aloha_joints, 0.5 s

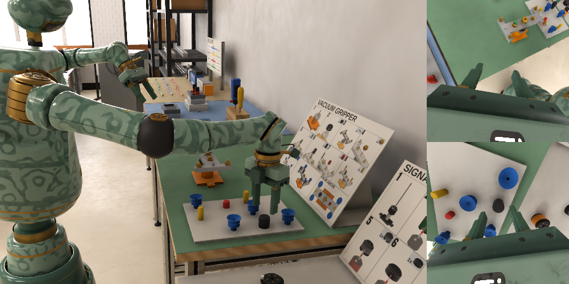R joints 83 43 -77 57 113 -104 -156, 596 -391 71, 0 1 -100, 37 -93 -1, 50. L joints 79 85 -62 134 -106 69 -15, 424 258 238, 44 -46 -77, -72 -70 1, 64. Torso joints 321. Base. Camera 151 -1218 555, 32 89 -32, 94 -34 0
[1.375, 1.475, -1.076, 2.334, -1.844, 1.204, -0.263, 0.58, 1.449, 0.744, -1.349, 0.990, 1.975, -1.820, -2.722, 0.46, 0.321, 0.000, 0.000, 0.000]

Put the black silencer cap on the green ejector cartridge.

[1.375, 1.475, -1.076, 2.334, -1.844, 1.204, -0.263, 0.58, 1.436, 0.739, -1.347, 0.980, 1.959, -1.801, -2.736, 0.46, 0.321, 0.000, 0.000, 0.000]
